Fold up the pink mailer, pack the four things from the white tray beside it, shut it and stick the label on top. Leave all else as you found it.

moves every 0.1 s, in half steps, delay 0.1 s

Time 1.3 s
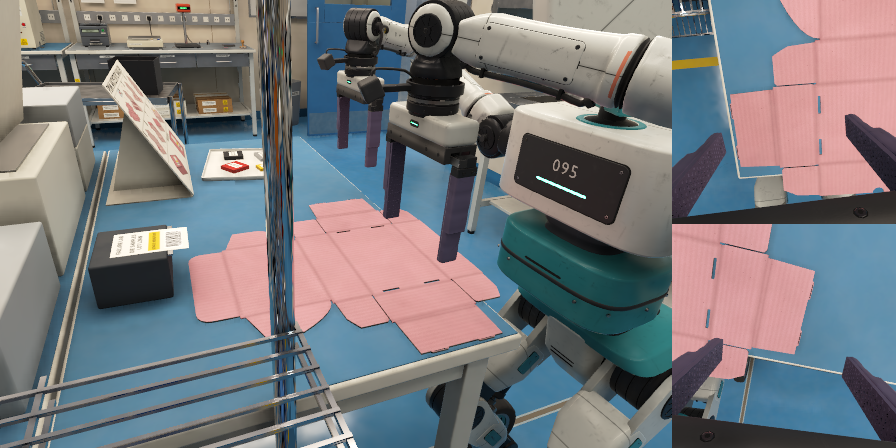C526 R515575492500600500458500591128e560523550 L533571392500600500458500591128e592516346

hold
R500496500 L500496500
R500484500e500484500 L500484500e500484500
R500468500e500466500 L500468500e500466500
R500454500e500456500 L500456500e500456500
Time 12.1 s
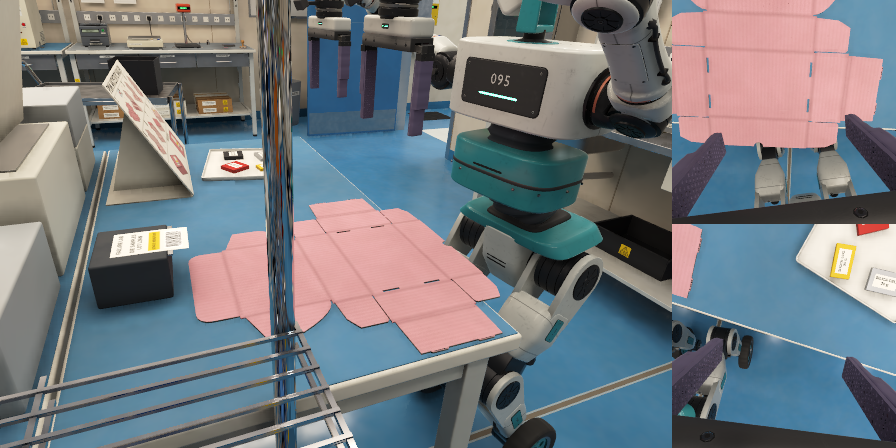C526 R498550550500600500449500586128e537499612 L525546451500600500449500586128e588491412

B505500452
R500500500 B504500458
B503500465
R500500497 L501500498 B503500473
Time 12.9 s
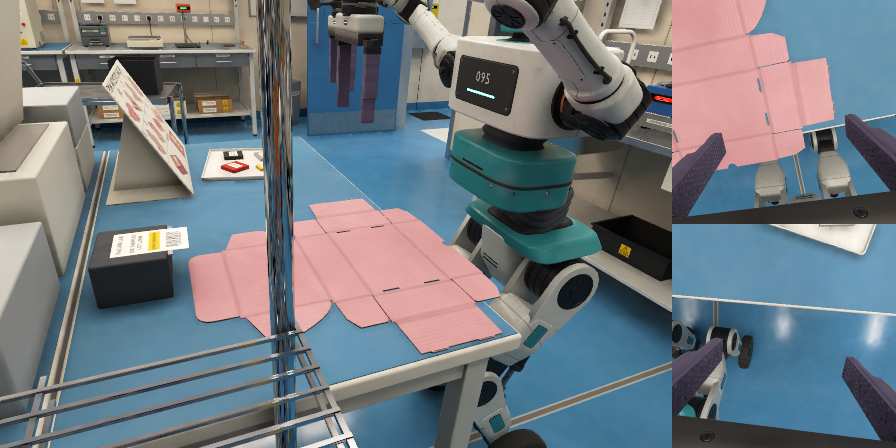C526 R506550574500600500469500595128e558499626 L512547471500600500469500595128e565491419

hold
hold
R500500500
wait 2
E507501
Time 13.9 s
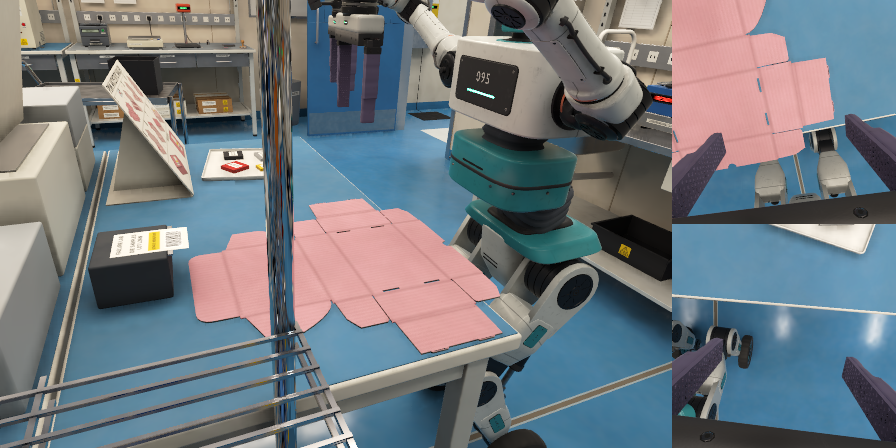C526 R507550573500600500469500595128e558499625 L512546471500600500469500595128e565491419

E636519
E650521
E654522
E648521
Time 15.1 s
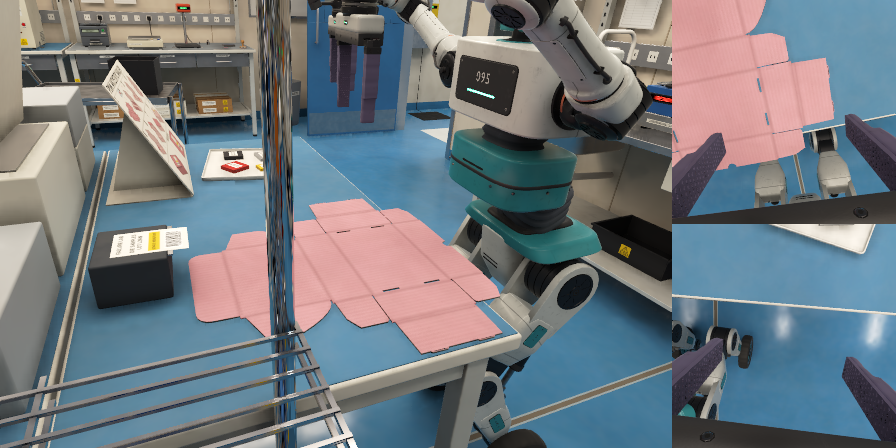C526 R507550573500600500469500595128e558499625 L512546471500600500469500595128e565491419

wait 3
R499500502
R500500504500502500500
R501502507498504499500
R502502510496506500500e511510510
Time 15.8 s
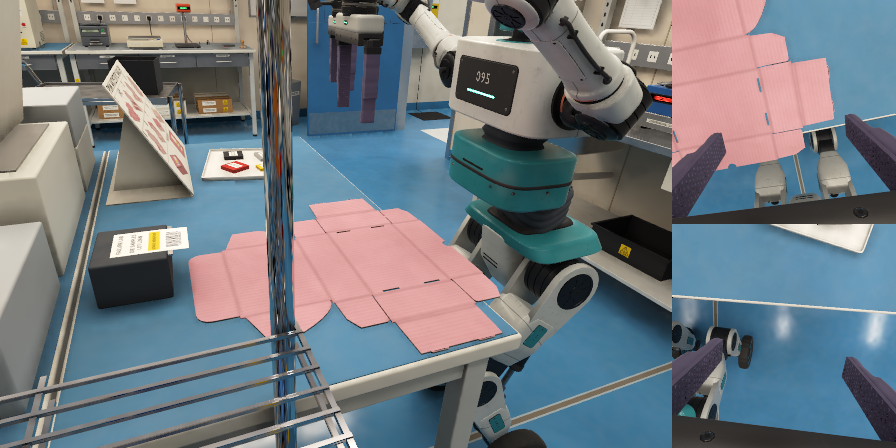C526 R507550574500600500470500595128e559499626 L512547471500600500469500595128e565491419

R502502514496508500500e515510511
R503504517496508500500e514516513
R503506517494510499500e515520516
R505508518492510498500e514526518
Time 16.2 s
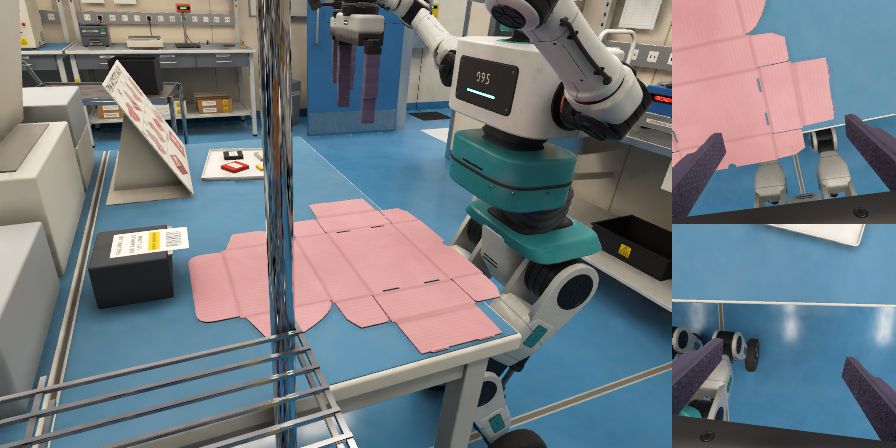C526 R507551577500600496476504597128e561502628 L512547471500600500469500595128e565491419

R505510518492510498500e514528518
R504512515490512498500e514530518
R503514512490512498500e512534517
R504516511490510498500e508538515
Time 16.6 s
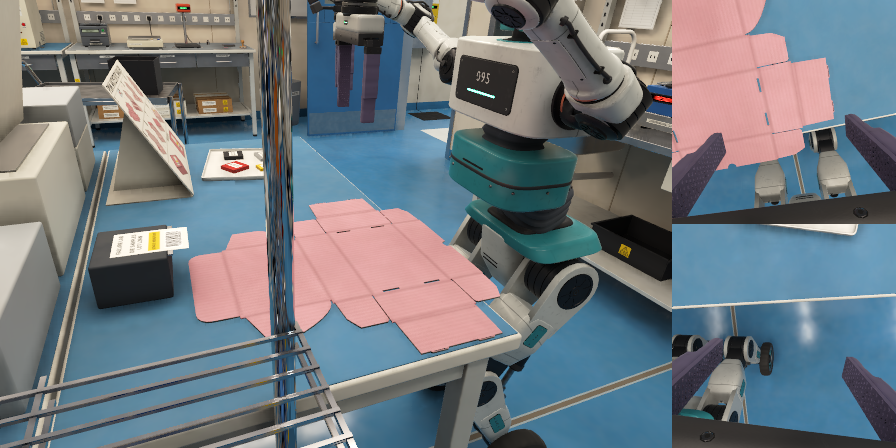C526 R508553581501599488485512598128e564509632 L512546471500600500469500595128e565491419

R505518504488508497500e505542513
R503520499486506496500
R503522493489504495500e494544508
R502522486489502495500e487544505
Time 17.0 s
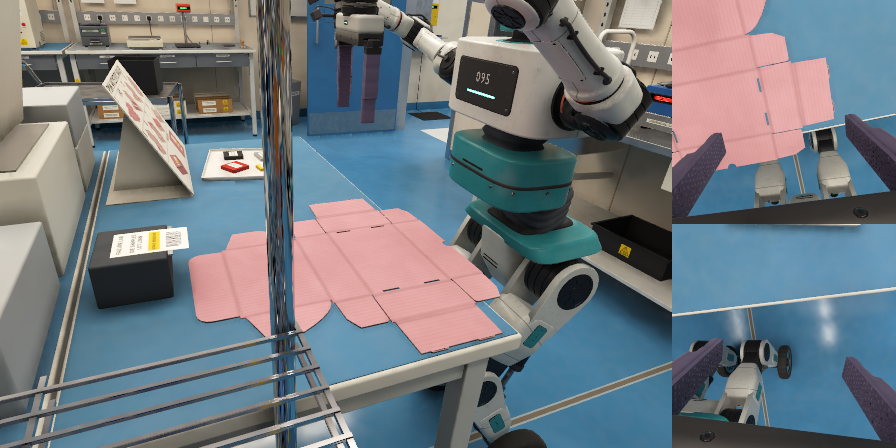C526 R509558581502597478491522597128e565519635 L512547471500600500469500595128e565492419

R500520480489500495500e481546502
R497518474489500495500e477540498
R497516470491498496500e469538494
R496514465494494495500e463536489
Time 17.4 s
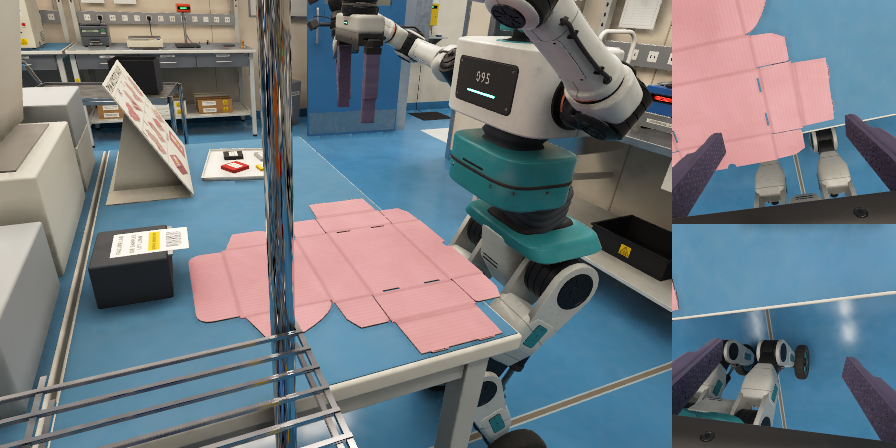C526 R508562576506595470492531595128e562528636 L512547471500600500469500595128e565491419

R496510461495492496500e460530486
R495506458498490499500e459520483 Le501496498
R495502460500490500500e458512480 Le502500501
R494498457502490501500e455506479
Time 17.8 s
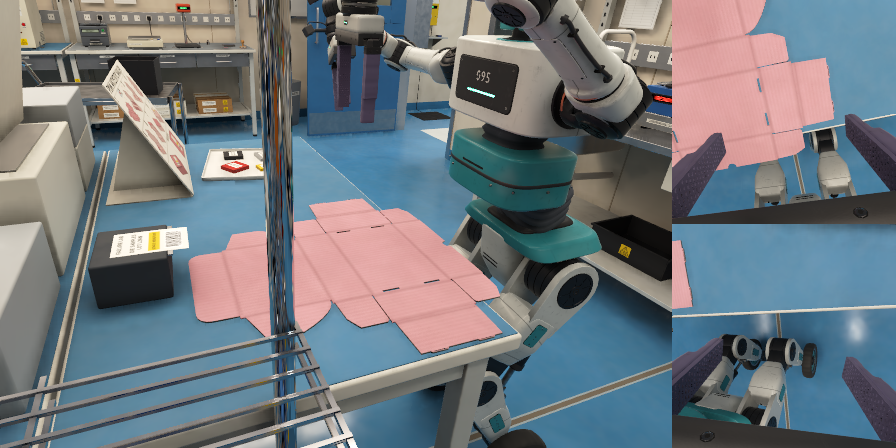C526 R508564568510594468486533593128e553534633 L512547471500600500469500595128e565491419

R495496460504490500500e456498475 Le502498501
R495494464508488502500e460490477 Le502500501
R495490469509490504500e465486475
R496490471509490504500e469480477
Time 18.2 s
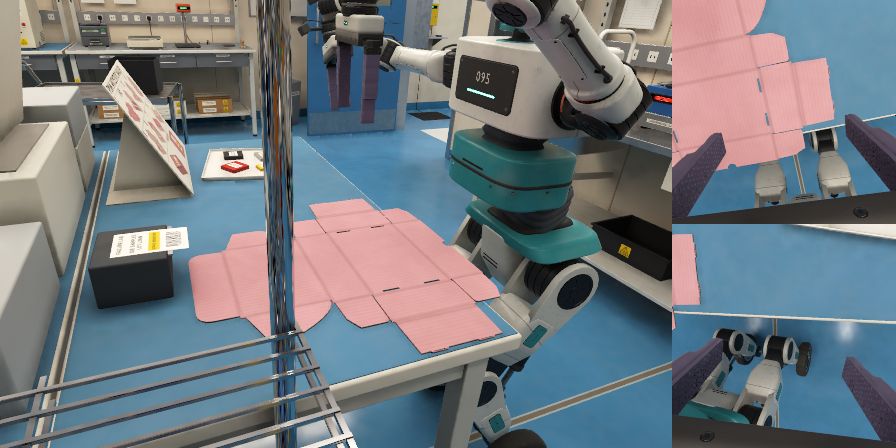C526 R506563559511596473478528593128e543534627 L512547471500600500469500595128e565491419

R497488474511492505500e471476477 Le498504499
R494486480513494506500e473470476
R494486484513494506500e477472478
R495486487512494508500e483470481
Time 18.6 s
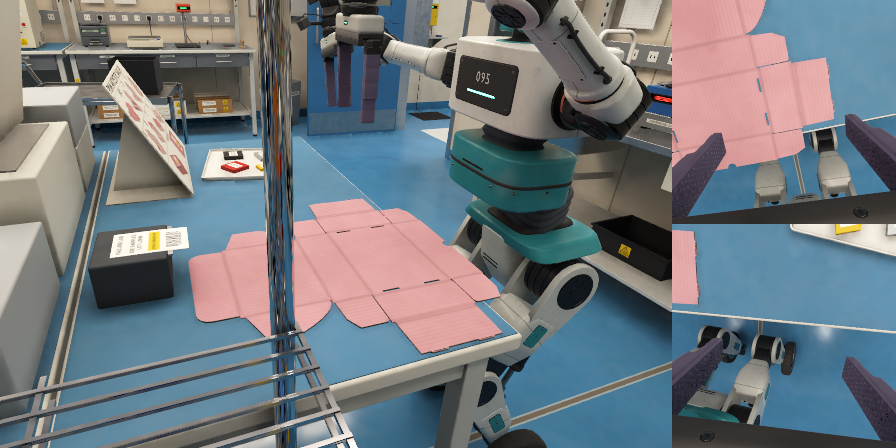C526 R505560554509598483472519594128e536529622 L512547471500600500469500595128e565491419

R495488491512496508500e486472482
R496486494510498507500e490472484
R495488496511498505500e493474488
R497490496509498504500e493478488
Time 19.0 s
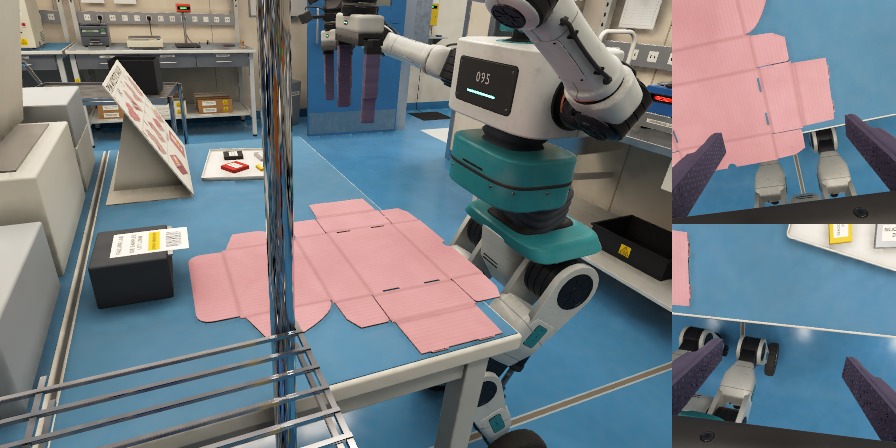C526 R504557552504600492469509595128e533523618 L512546471500600500469500595128e565491419

R496490498506500505500e495484491
R497492501506500505500e497484492
R498496499e500486496
R498498499502500501500
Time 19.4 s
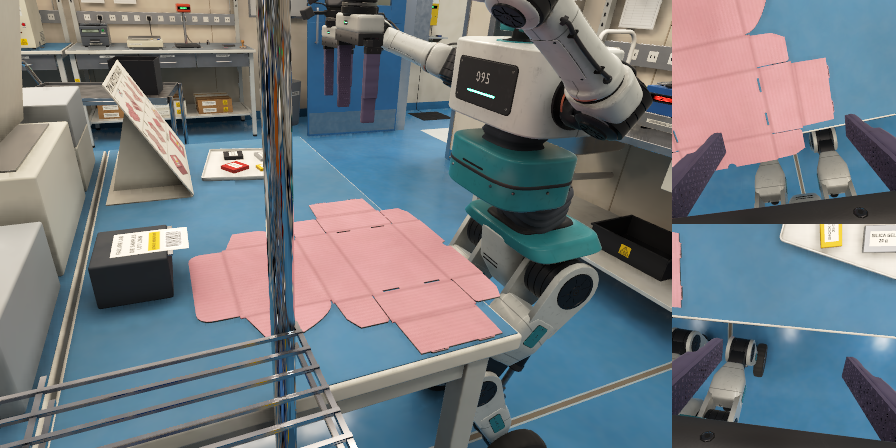C526 R503555552501600498468502595128e532518616 L512546471500600500469500595128e565491419

hold
hold
R493514453500500500460 L503520455502500501460
R486532407498498499460 L509542409502498501460
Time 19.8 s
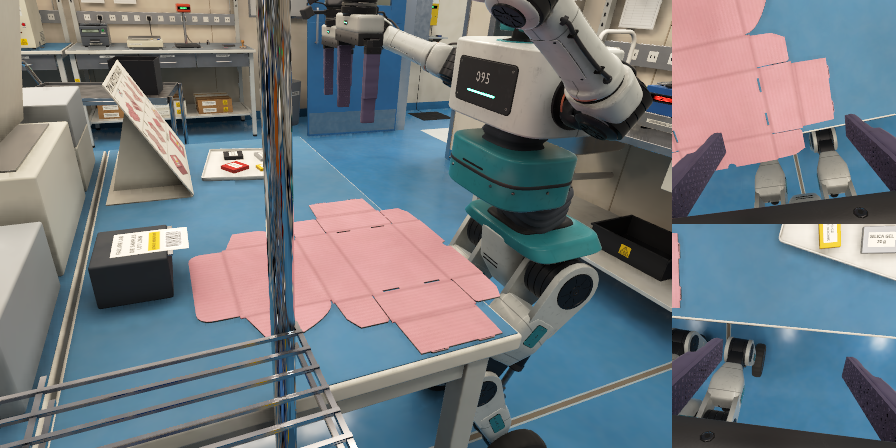C526 R503555551501600498468502595128e532517616 L512547470500600500469500595128e565491419

R484538389498498499460 L510552390503498499460
R485538391 L510548394502498501500
R485538396e457492422 L512546400502498501460e545530428
R484538393496498500460e462494420 L511548397502498501460e548530436
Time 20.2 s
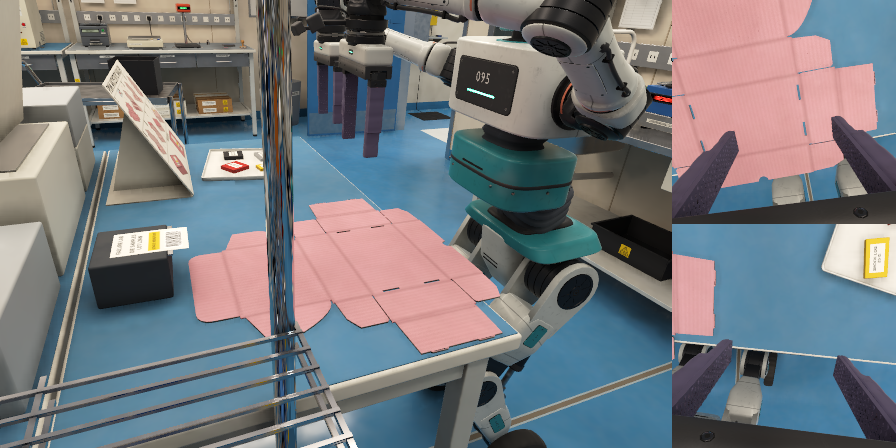C526 R499564527502600498467502594098e520515600 L514558447499600502468498595090e572498401

R483538390496498500462 L512548395502498501468e547534442
R485538391496498500500 L511548397e546536449
R484536393 L511548397500498500500e544536454
R484538393 L511546397502498501500e544536459
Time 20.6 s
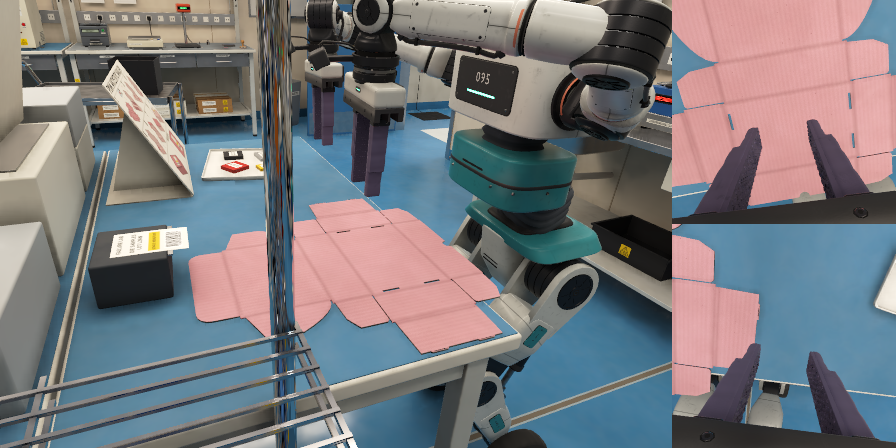C526 R496572503502600497466504594050e512515581 L517569424498600504467496594050e583506387

R484538393496498500500 L509546396502498501500e543534465
R482538392 L509548396502498501500e538532471
R483542395 L510552399
R485548400496500503500 L510556403500498500500
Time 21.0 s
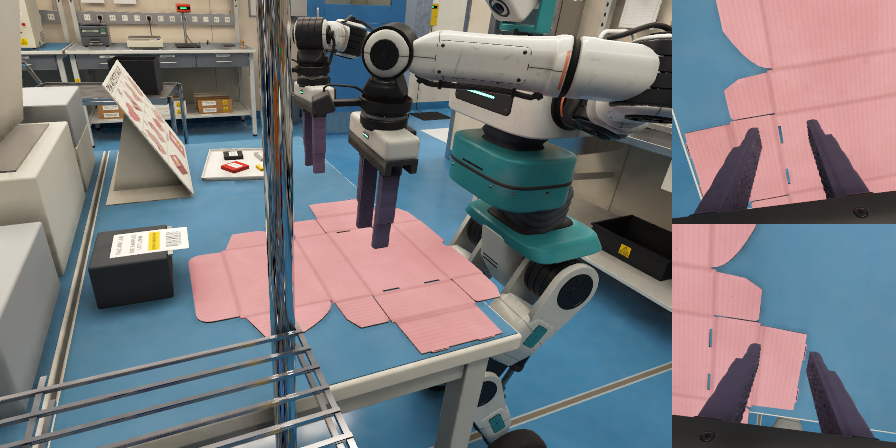C526 R492581480503600495465506593050e509518559 L519579401498600506465494594050e592514379

R488570426 L507576428500498500500
R493588455497500501500 L503592460
R495588478 L501590485
R498574490 L498574499
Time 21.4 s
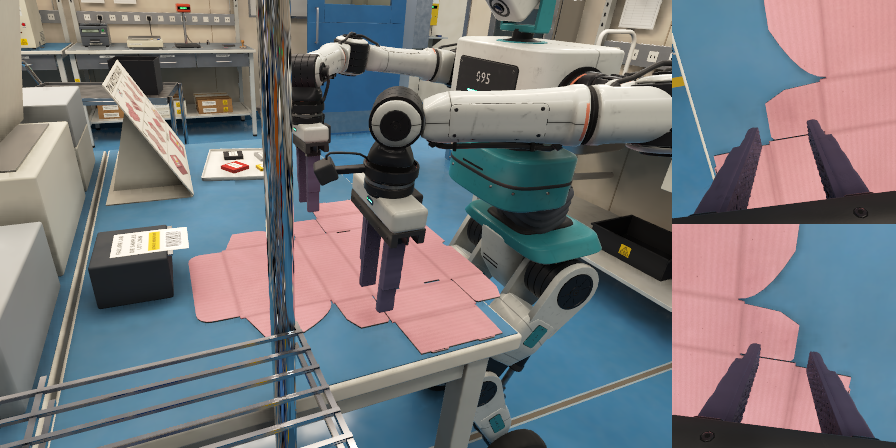C526 R490597466503600494465506593050e511527542 L520597387498600507464493593050e596522376

R499542497 L498540504
L499512502
hold
hold
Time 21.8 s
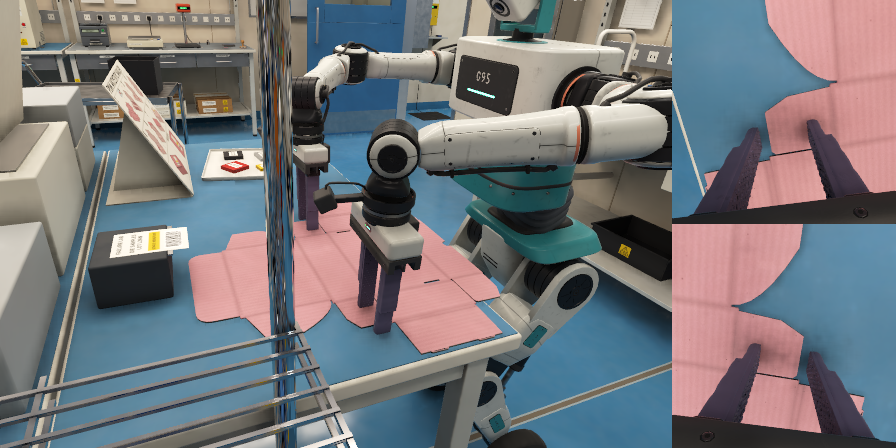C526 R490604465502600494465507593050e511532541 L520604387498600506465494593050e595526375

hold
R502502492 L497502507
R503502484 L493504514e494492504
R505502480 L491504518502500501500
R504500486498498499500 L492502516504500502500
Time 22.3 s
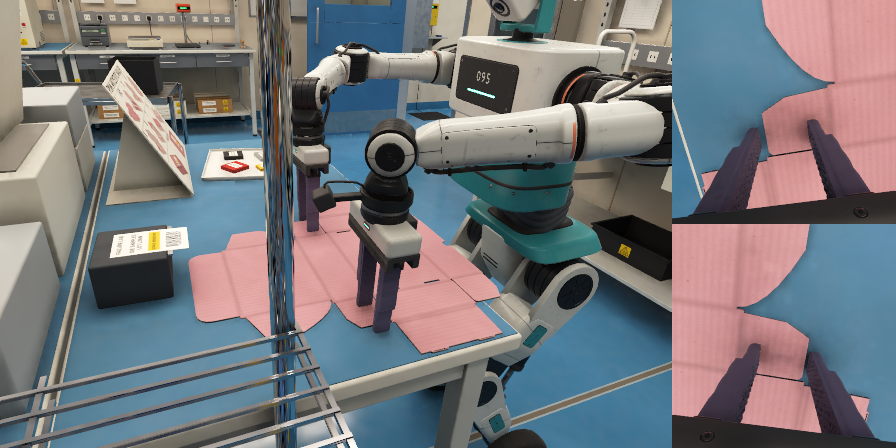C526 R491604463502600494465506593050e511532539 L519605388498600505464494593050e594525376

R502494492495498497500 L494494513507500503500
R501484494490500498500 L495484511511500505500
R505472489488500497500 L494472513511500505500
R509464486489500495500 L493464514511500505500
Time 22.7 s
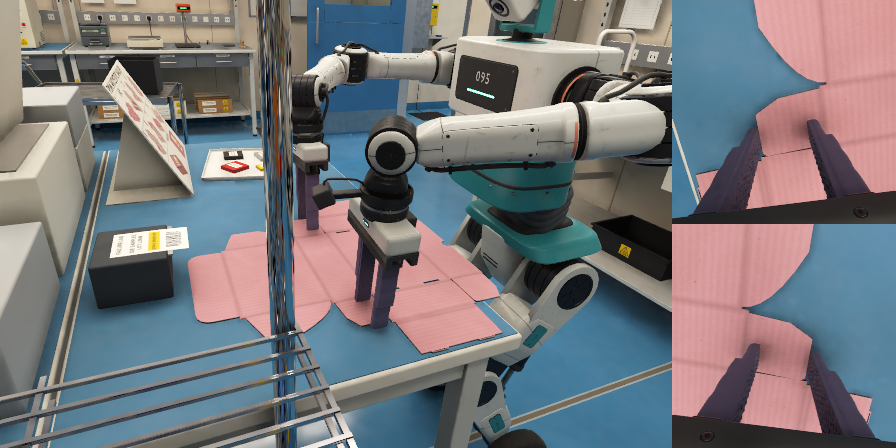C526 R491602462503600491465510593051e511532540 L519603390497600509464491593051e595525376

R509460480487500494500 L491460520514502504500
R512460475485500495500 L490458526517502506500
R514462471483500494500 L487460532518500509500
R516466466480498491500 L486466535520500509500
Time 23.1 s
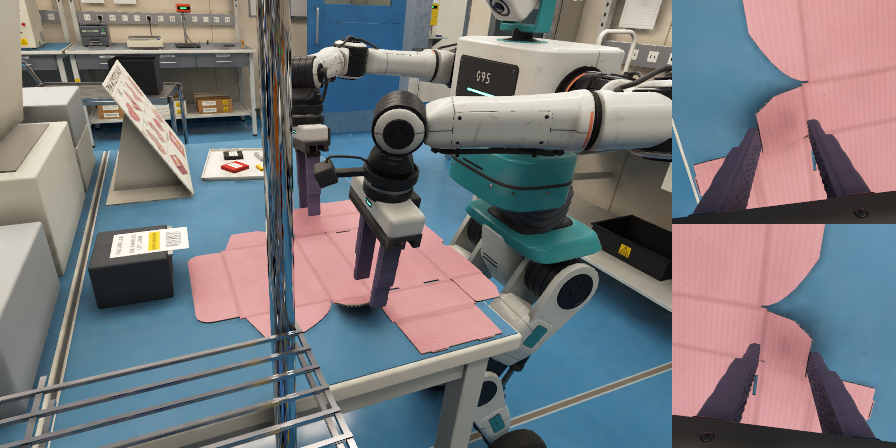C526 R492594460506598483465518592051e510529542 L518594392493598517465482592051e597524375

R518480462478498490500 L483478541523502508500
R518496458476500491500 L483494545524502509500
R522506448476500489500 L479504554524502509500
R525516441476498489500 L476516560527502508500
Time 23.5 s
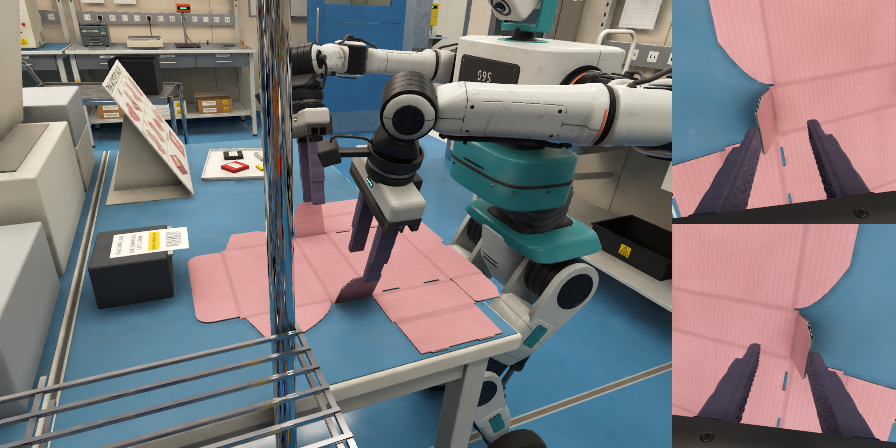C526 R494587453510594468466533588050e510529545 L515587399487594530466467588050e598524375

R526532439476498489500 L477532558528500506500
R523546447479500488500 L481546546526500506500
R515560458484500488500 L485556537520500505500e504526497
R513528462483500494500 L485528537515500509500
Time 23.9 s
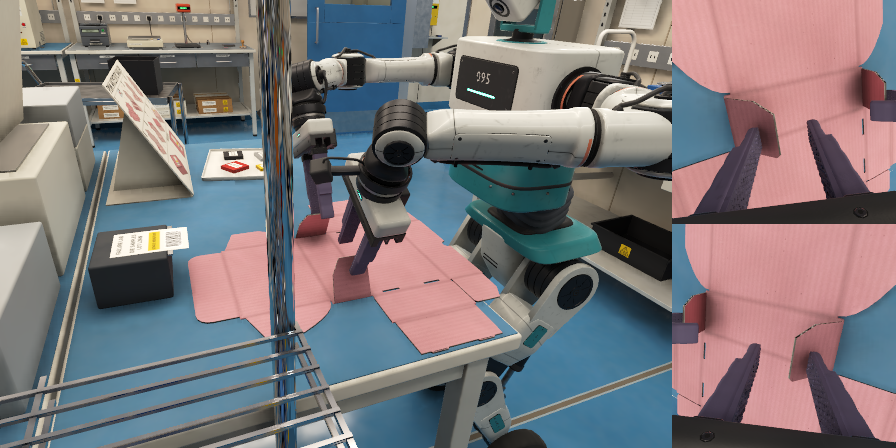C526 R499592441518587455469549582050e510536544 L510592410483587546468451581050e597528374

R511528476490500498500 L490526531508500506500
R507532481 L493532519
R502528490 L496526509
R501516498 L498516504
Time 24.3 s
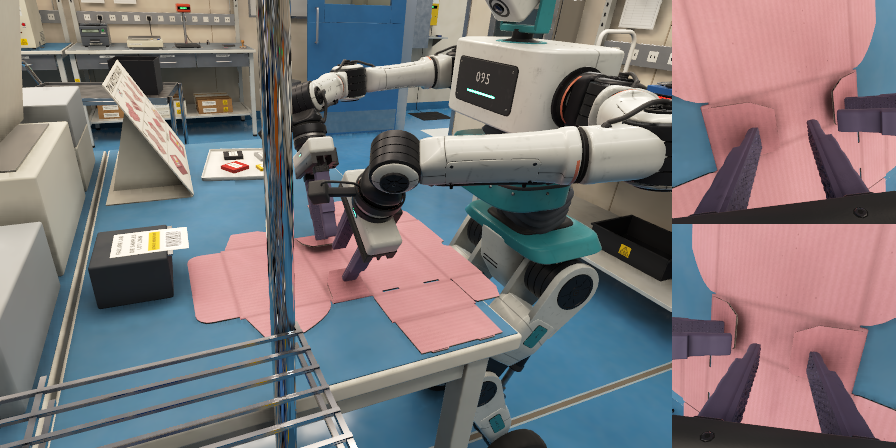C526 R501598436520584450470554579050e511542542 L509598416481584550470446578050e596532374

R498510504 L497510507
R495510511500502500500 L494510513
R492510523 L488510525503504499500
R486510533501502498500 L484508534
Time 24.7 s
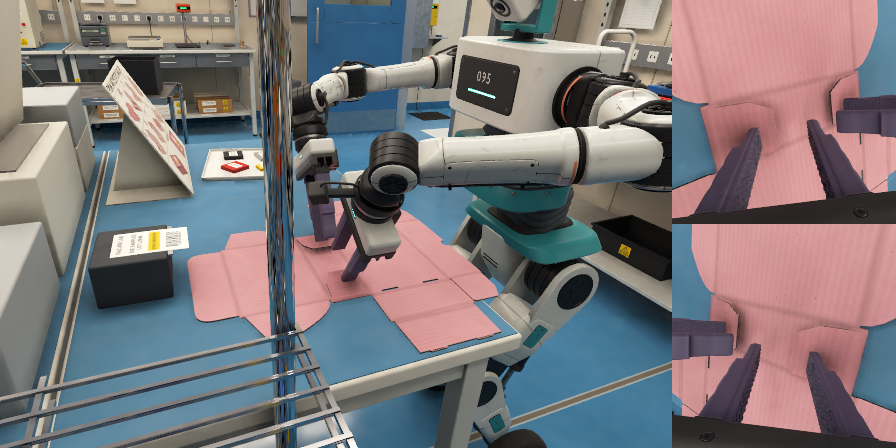C526 R501598437519584449470555578049e510543543 L508598417480584550470446579050e596532375

R480510542501504498500 L478510543502504501500
R478510547e492496545 L477510549502504501500
R478510552503504499500 L474510554503506499500
R475510557503506499500 L473510558503506499500
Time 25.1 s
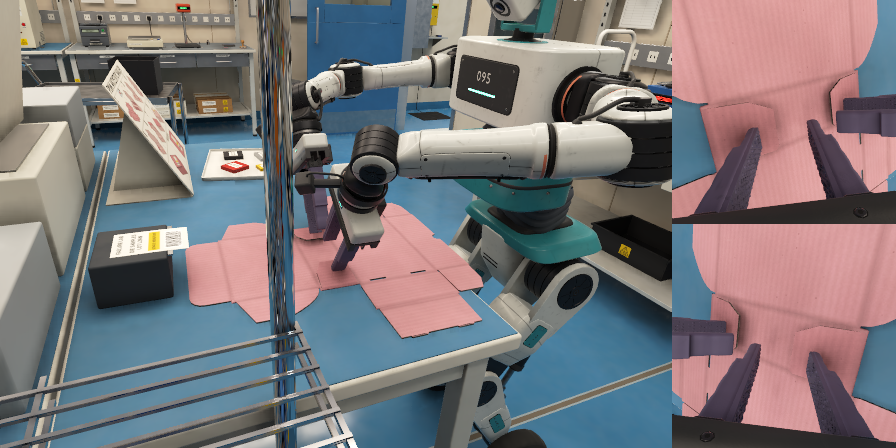C526 R497598446518584448472555579049e509543551 L504598426482584551472446580050e590532377

R475510559500506500500 L472508560503506499500
R474510561500504500500 L471508562503506499500e457498526
R472510560503504499500 L471510562502506501500
R474510556503506499500 L470510559502506501500
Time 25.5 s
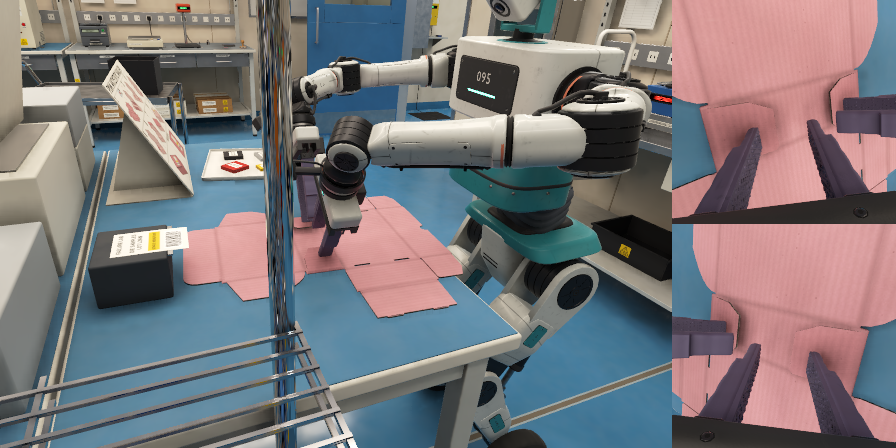C526 R491598459515584447475555580049e508543563 L498598438484584551476446581050e581531382

R477510553 L474508554
R479510550501504498500 L476508551503504499500
R481510544501504498500 L479510545503504499500
R485510537 L482510538503504499500
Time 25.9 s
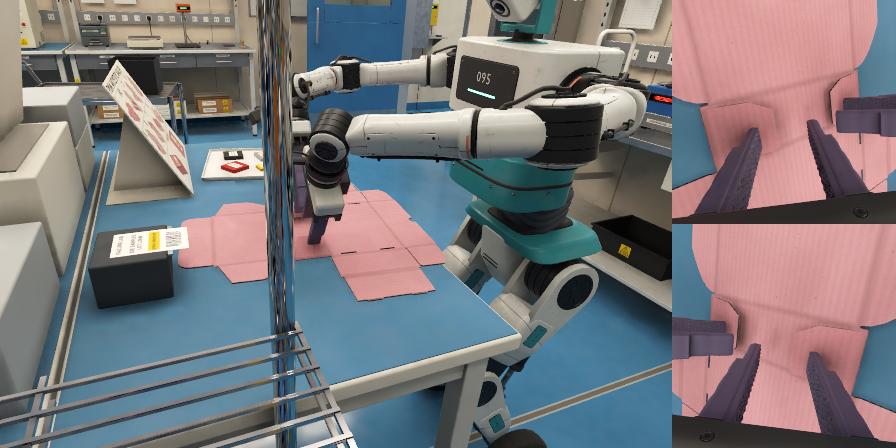C526 R487598469514584447478555581049e509543572 L492598449486584552478446581050e573531388

R490510526503502499500 L487510527
R493506519 L492504516500502500500
R492482521508502502500 L500482500494502499500
R491458529516502503500 L505460480486500496500
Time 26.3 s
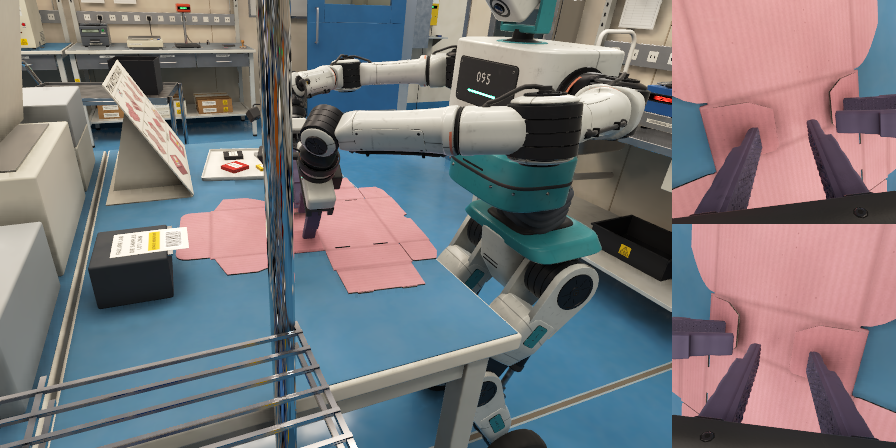C526 R485598474513584448479554582050e509543577 L490598453487585551479447582050e569532392

R490452540523500507500 L509452462478500494500e498450508
R489466548528500506500 L511464452472500494500e496444514
R487484547528500506500 L511482452470500493500
R497496543525500507500 L518496462475500493500
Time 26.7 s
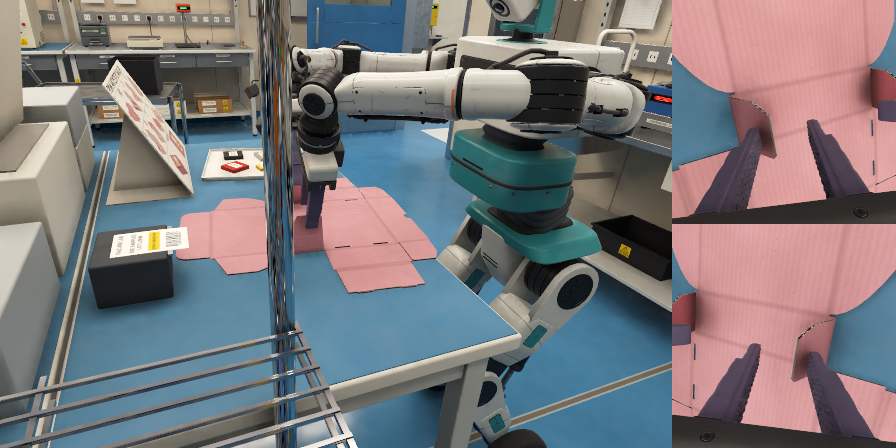C526 R482589484509593464478537590050e509534576 L492589445491593535477463590050e568522394

R540500541518500504500 L557500483485500495500
R583502548508500502500e512486554 L597502501492500498500
R601506558508500502500e517488563 L615506499492500498500
R599514566513500501500e517492557 L620514490489500495500
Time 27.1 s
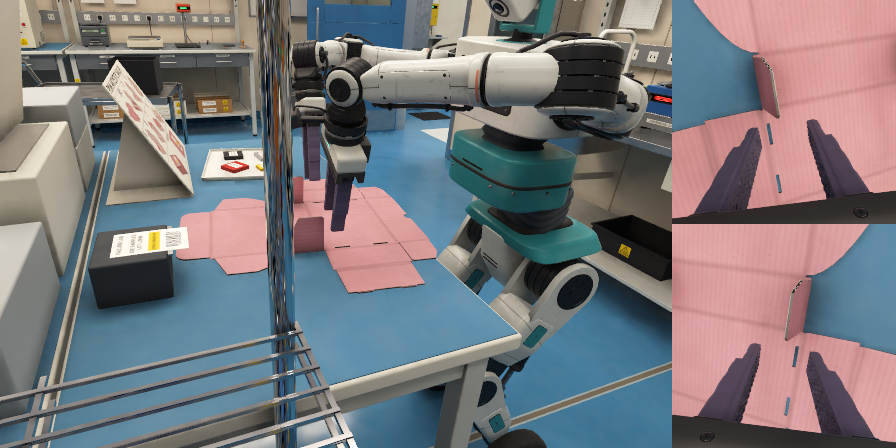C526 R494589494506597475477526594050e510530581 L507590441493597525476474594050e575516389

R596520569516498503500e517494552 L616520484486500493500
R594522573516498503500e517492539 L617520482483500494500
R592524572519500502500 L617524482483500494500
R586530567517500501500 L607532484486500493500
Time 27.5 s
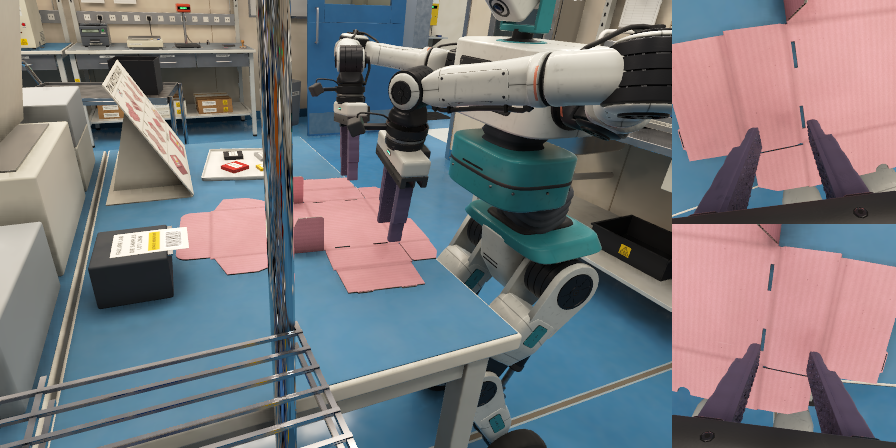C526 R515594509502599486476514596050e514528593 L533594438495599513476486596050e590513381

R557550542511500501500 L570550491489502495500
R528562515505500498500 L531560499e494514499
R510542502 L508542502
hold
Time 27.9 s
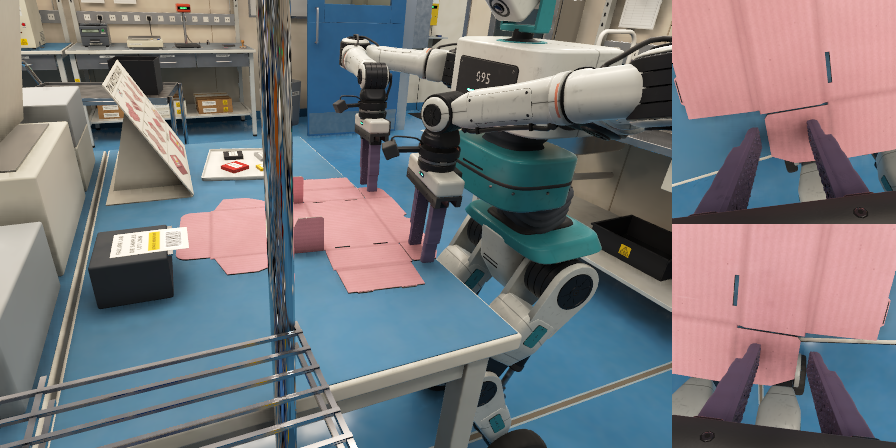C526 R526604517502600493476507597050e515531596 L546604436498600507476493597050e595516377

R500500500
hold
hold
hold
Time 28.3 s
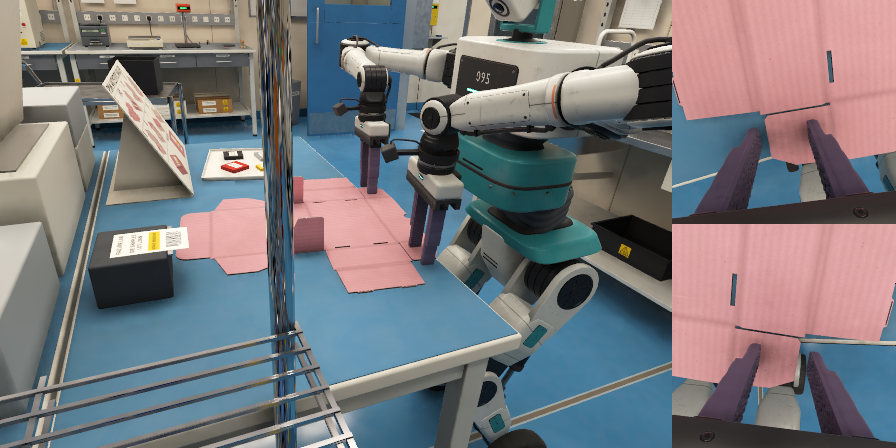C526 R526605517502600493476507597050e515532596 L546604436498600506476493597050e595516378

R501500489494500499500 L498504508
R502500481490498498500 L496504514500498500500
R501500483 L494504517
R501498489498500499500 L494502517504500500500
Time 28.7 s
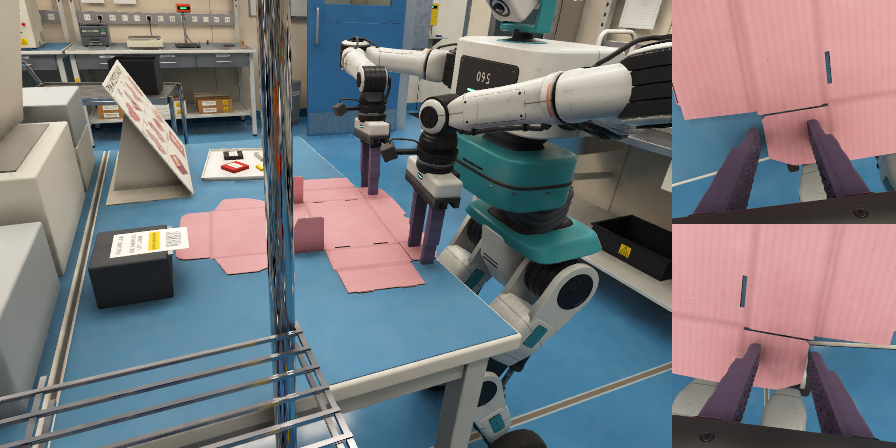C526 R526605514503599489475511596050e516532596 L546605437498600505475495597051e593515378

R501492494 L497494512508500502500
R503482495500500500500 L497484512512500503500
R503472488497500501500 L497472512514500504500
R505468485492500498500 L495466515514500504500
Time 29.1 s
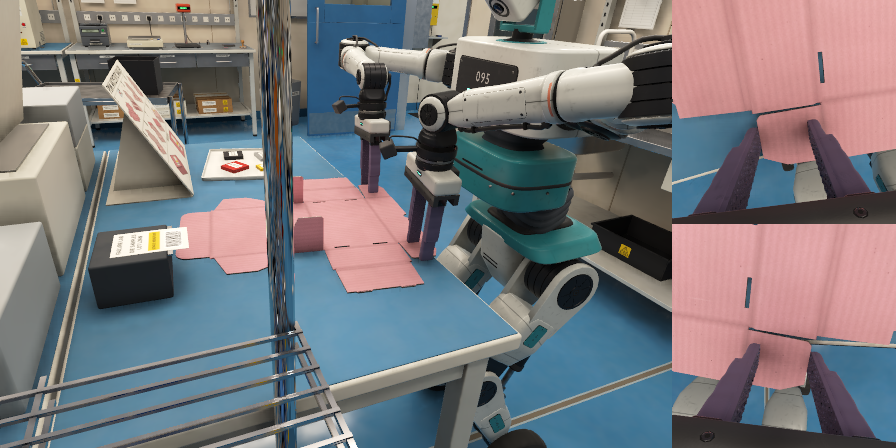C526 R526602514503599490476510596051e515532595 L545602438498600509475491596051e594515378

R505464480486500496500 L492462521514500504500
R507462475482498496500 L492460527517500506500
R507462470480498495500 L492460532519500507500
R508466468480500495500 L491466533522500506500
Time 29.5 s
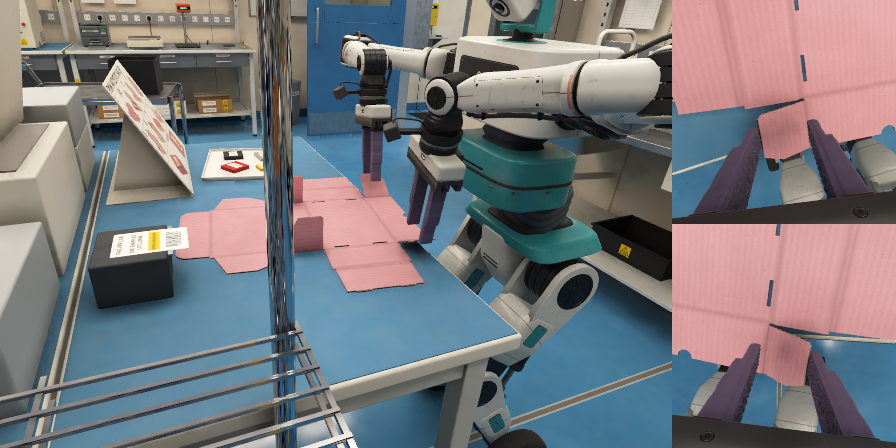C526 R527594510505598481475519595050e516529597 L545594442495598518475481595050e598515376

R509476467480500495500e507498514 L489476532522500506500
R511488463478500494500 L489488537523500507500
R511494457478500494500 L488494545523500507500e504510497
R512498450477500493500 L485496550522500506500e496506498
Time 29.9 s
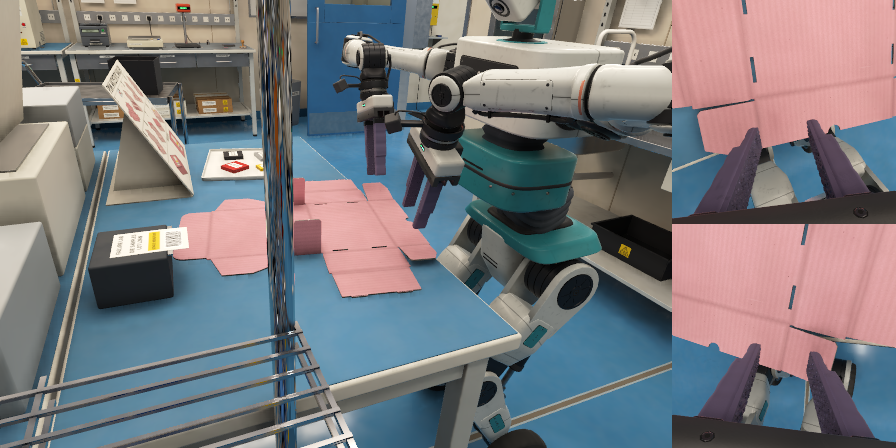C526 R529589502508594467477535591050e517530600 L542590450491594534476465591050e601517375

R512502450477500493500 L486502549522502506500
R511510452478500494500 L489510548522500506500
R511520457482500496500 L489520541520500505500
R510530465486500496500 L490528535515500505500
